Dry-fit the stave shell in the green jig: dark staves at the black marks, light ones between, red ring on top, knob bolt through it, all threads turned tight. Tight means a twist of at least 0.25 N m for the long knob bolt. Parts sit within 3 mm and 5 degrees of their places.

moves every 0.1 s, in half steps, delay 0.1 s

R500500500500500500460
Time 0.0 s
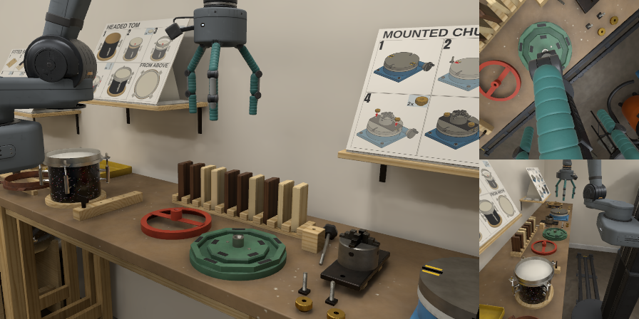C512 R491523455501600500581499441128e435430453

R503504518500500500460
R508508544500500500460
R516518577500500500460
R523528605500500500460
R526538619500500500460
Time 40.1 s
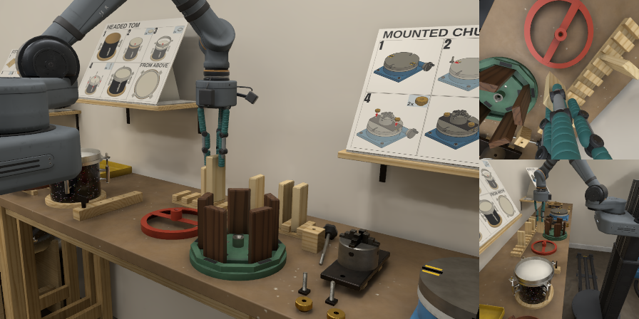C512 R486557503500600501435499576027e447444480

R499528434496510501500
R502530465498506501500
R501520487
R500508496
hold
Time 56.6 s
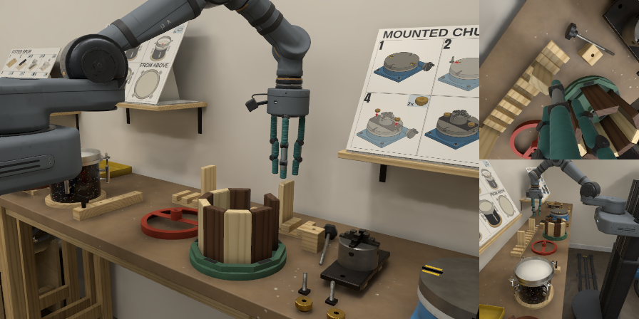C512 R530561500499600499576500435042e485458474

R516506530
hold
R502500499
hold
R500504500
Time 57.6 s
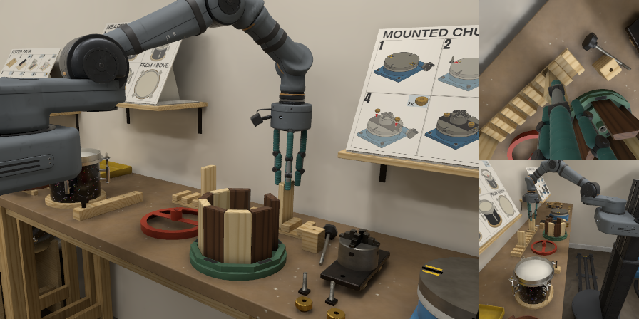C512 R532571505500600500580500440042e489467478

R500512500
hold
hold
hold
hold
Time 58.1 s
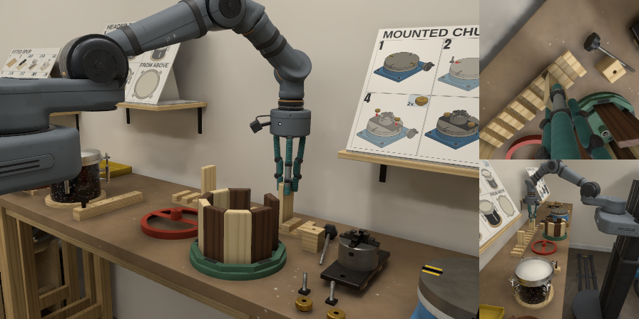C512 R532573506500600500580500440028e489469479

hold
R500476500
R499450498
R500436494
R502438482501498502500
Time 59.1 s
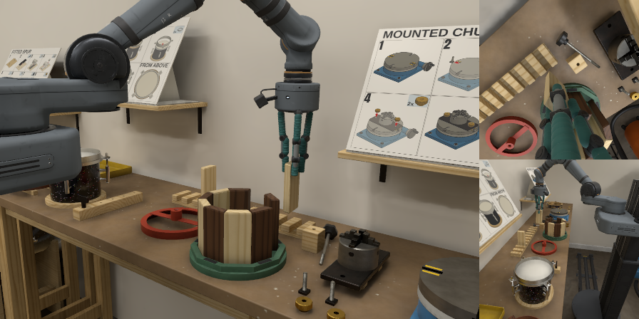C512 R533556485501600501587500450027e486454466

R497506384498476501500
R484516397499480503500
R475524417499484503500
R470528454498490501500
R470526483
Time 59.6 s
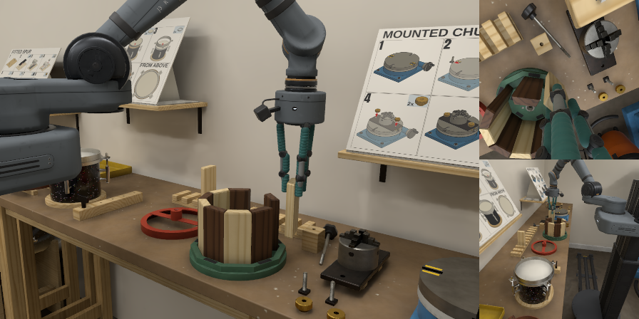C512 R530560457500600501595500467027e487447449

R480516499498498501500
hold
hold
hold
R481510505
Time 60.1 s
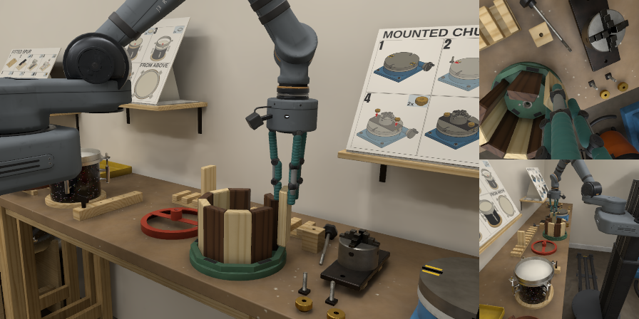C512 R527563457500600500595500469027e487447448

R466522511
R471526509499500498500
R481528505
R490528502
R498524501500500500514
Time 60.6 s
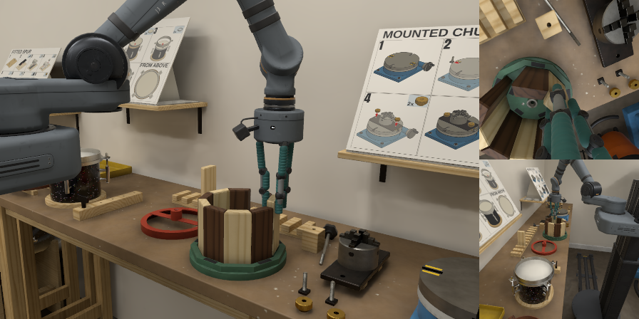C512 R520570458501600500595499469027e486448451

R500514500
hold
hold
hold
hold
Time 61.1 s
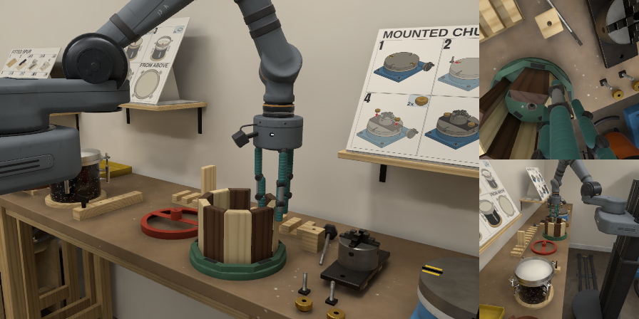C512 R520572458501600500595499469042e488450451

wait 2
R500472500
R498446505
R488438524500502500500
R476446550500504500500
R463468583499506503500
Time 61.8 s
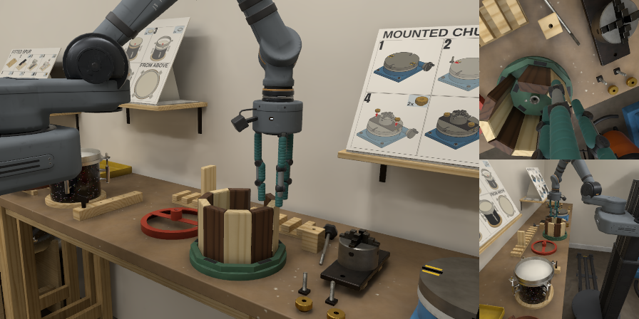C512 R519563460501600500595499468042e482444451

R450488606499508503500
R446498617500512500500
R444498617500514500500
R443498616500514500500
R445500615500514500500
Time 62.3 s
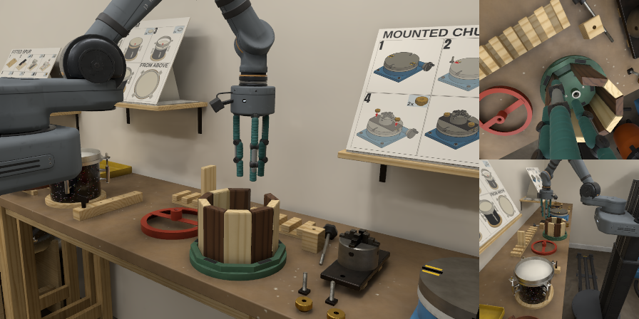C512 R506558488501600500591499459042e471442468

R446502617500514500500
R446502617503514501500
R446506617503514501500
R445508615502512499500
R449512609502510499500
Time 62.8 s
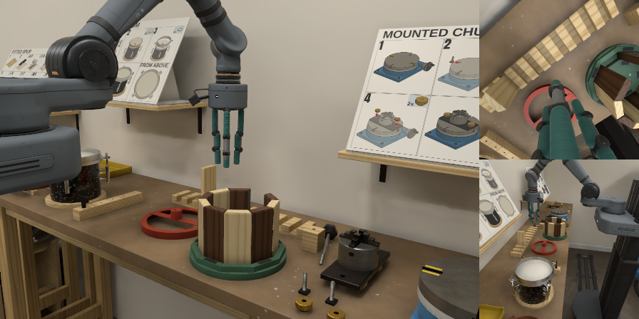C512 R491559520500600499585500447042e460448488

R454514599502508499500
R465512577502506499500
R476508554502504499500
R489504528
hold
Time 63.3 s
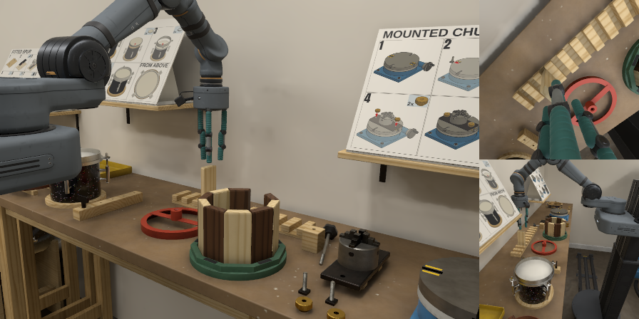C512 R480562544500600499581499441042e453457503

hold
hold
hold
R500500500
R498512501
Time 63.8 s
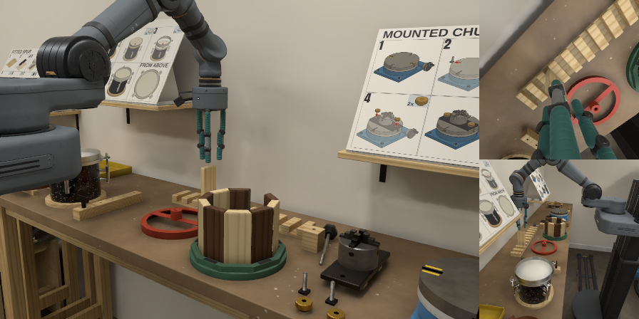C512 R479562545500600500581500441042e453457503

R496534500500502500500
R496548500
R497546499
R499536498500500500476
R500520500
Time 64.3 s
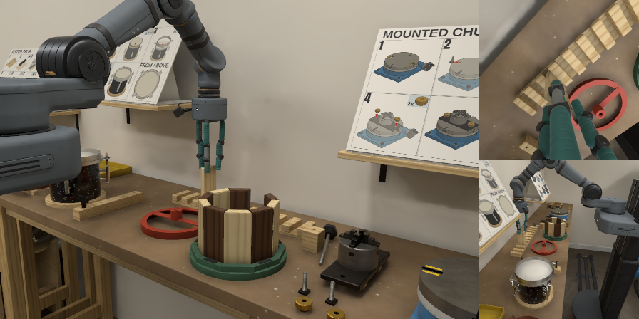C512 R479571545500600499580500440042e454461506

R501506502
hold
hold
hold
hold
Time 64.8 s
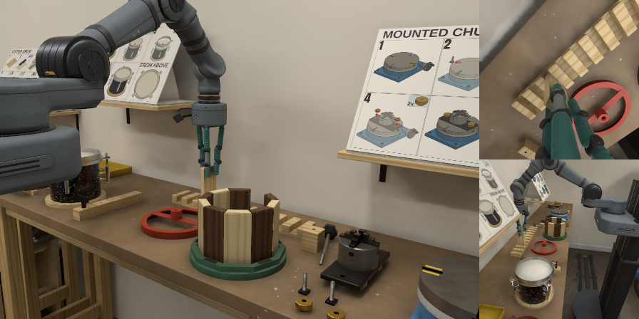C512 R479573545500600500580500440028e455463506

hold
R500472500
R501446497
R506436493
R514440482500496500500
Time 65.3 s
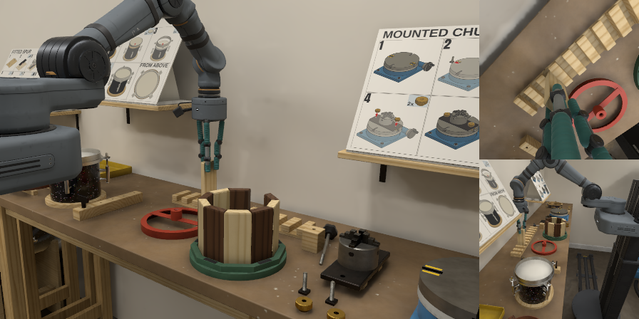C512 R479568545500600500580500440028e453459505

R539452455501474502500
R562468427501450502500e532472449
R579482408501428502500
R581490403498414501500
R581496403498406501500
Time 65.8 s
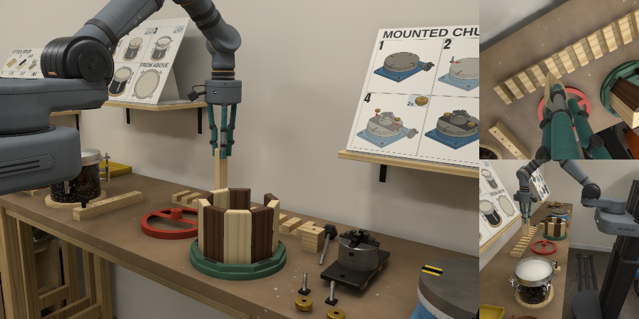C512 R491556530500600501596500471027e459451492

R577502404500404500500
R574506401500404500500
R569510399500408500500
R557516401500420500500
R540524408498438501500
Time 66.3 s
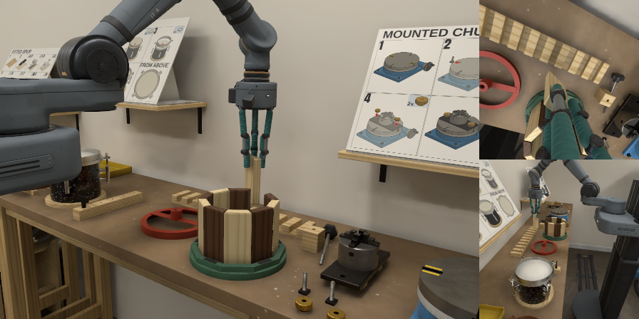C512 R512557503500600500582500557027e475448475

R517526432498462501500
R498524456499482498500
R492514479499494498500
hold
hold
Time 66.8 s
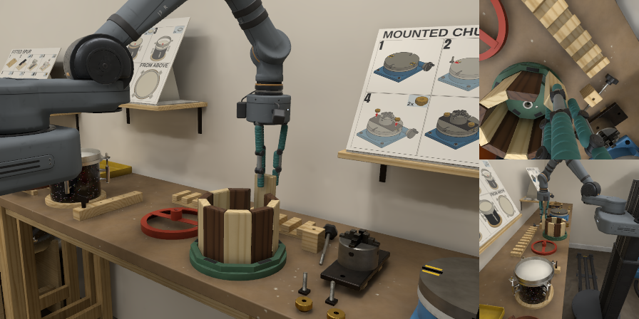C512 R517563487500600500560500580027e481448466

hold
R491512486
R483522472499498498500
R486526473
R489526483
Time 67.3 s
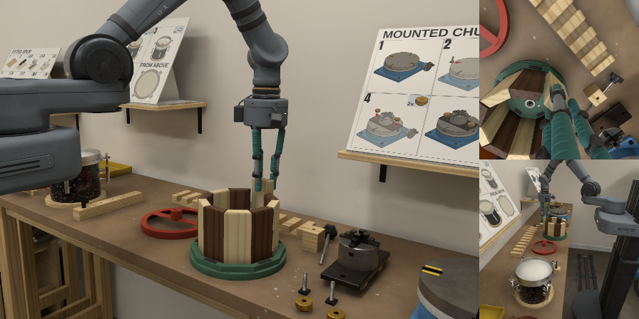C512 R515566484501600500559500580027e481448465

R495528491
R499526498500500500514
R498516501
hold
hold
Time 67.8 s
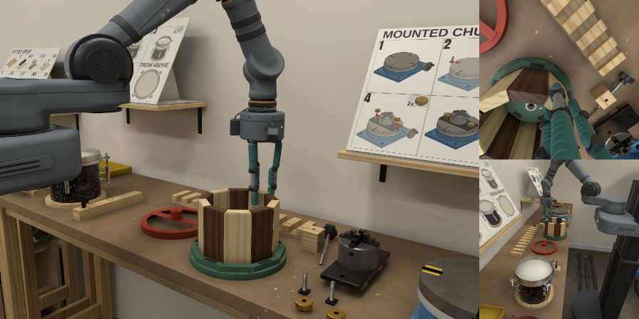C512 R514572482501600500559500581034e484450465

R500500500
hold
hold
R500470500
R496444501500500500510
R480436510
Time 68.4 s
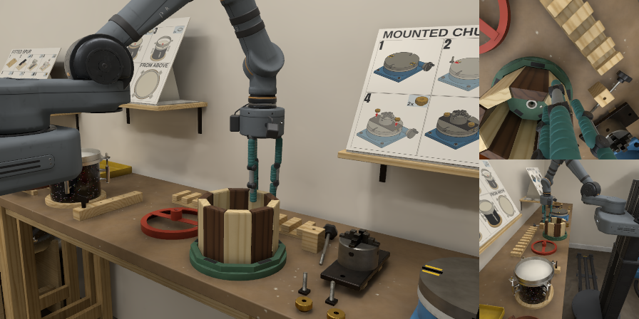C512 R514568482501600500559499581042e482449465

R459448522500502500500
R429474540498504501500
R402502552499506503500
R392522558501506502500
R390536559500506500500
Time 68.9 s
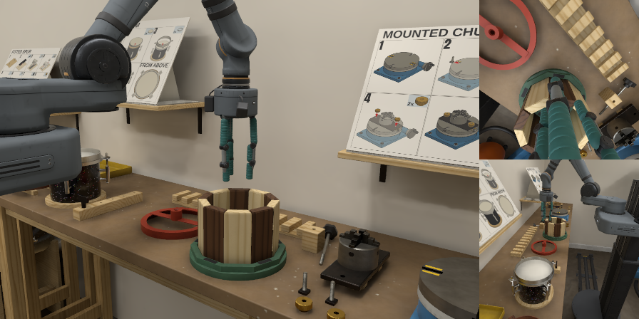C512 R496561491501600500562499579052e468441468

R391548556499506503500
R396558554499506503500
R405562549501506502500
R418560542503506501500
R436550533
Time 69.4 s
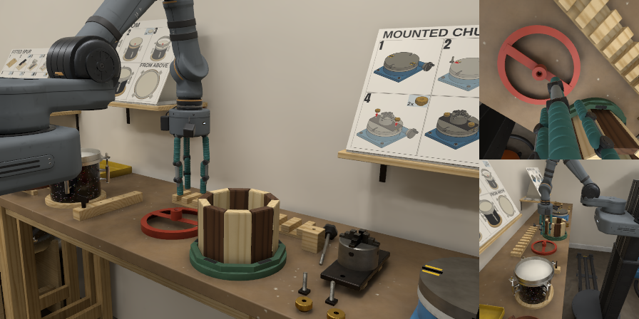C512 R467576506500600500566500575052e457445488

R457536521500502500500
R478518510
hold
hold
hold
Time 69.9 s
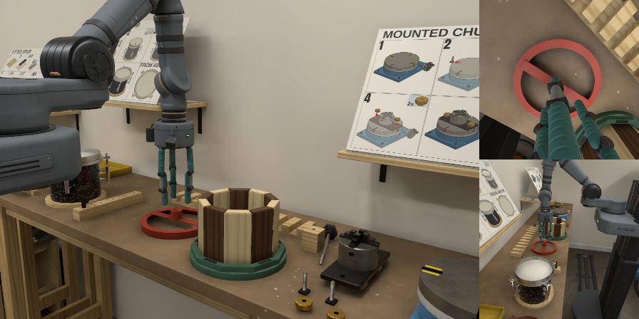C512 R459582510500600500568500574052e452451498

R501524502
R503548503
R503552503
R501544504501500502466
R497528499
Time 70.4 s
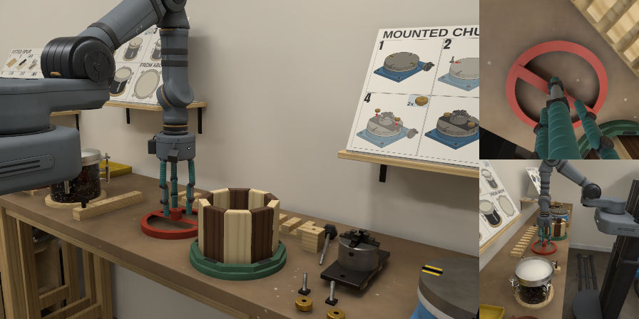C512 R460592511500600499568501574052e456458503

R497514499e497512503
Re483508489
Re486506490
R498504501500500500500e485508495
Re490506491
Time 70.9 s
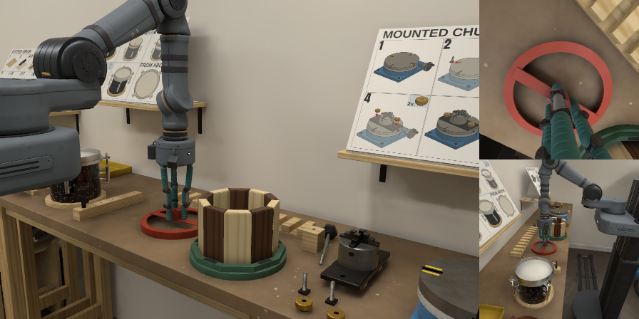C512 R460594511500600500567501574029e456462504

R499504498
hold
hold
R502486499
R502468499
